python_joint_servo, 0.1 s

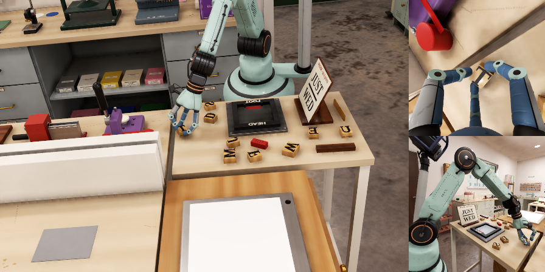R joints 16 14 108 -30 29 -116, 482 -212 29, 26 -37 -89, -52 72 -46, 33, tips 0 -18 142, 26 9 145, -26 9 145. Torso joints 172. Base. Camera 1793 238 904, -80 -22 -55, -20 97 -10
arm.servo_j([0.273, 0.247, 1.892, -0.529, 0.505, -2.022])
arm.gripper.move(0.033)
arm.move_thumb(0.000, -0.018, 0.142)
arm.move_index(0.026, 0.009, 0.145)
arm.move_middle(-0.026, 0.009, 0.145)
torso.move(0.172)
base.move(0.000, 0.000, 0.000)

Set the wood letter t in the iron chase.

arm.servo_j([0.273, 0.240, 1.889, -0.520, 0.513, -2.032])
arm.gripper.move(0.019)
arm.move_thumb(0.000, -0.018, 0.141)
arm.move_index(0.011, 0.007, 0.140)
arm.move_middle(-0.011, 0.007, 0.140)
